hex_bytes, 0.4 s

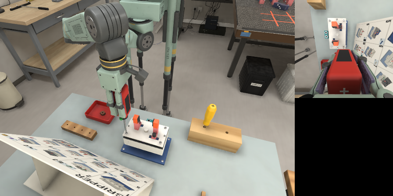R -84 378 359, 1 100 -1, -32 -1 -95, 41. Base. Camera 631, -1 70 72, 100 2 0

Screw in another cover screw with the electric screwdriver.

8087FC80C800800800BBE800800800
